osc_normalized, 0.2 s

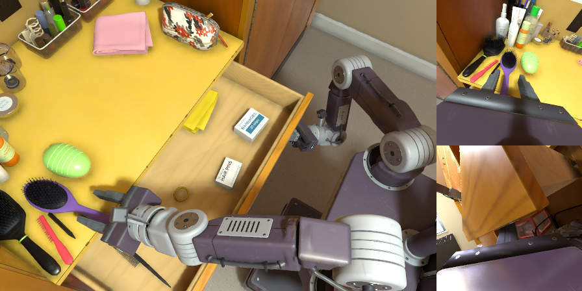R 392 -153 656, 68 66 32, 73 -62 -27, 0. L 605 346 899, 83 11 -54, 14 -99 1, 48. Camera 321 419 1584, 19 -43 -88, -86 -51 7

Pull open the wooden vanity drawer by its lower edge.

[-0.013, 0.000, -0.001, 0.000, 0.000, 0.000, 1.00, -0.002, -0.002, 0.001, 0.000, 0.000, 0.000, 0.12]
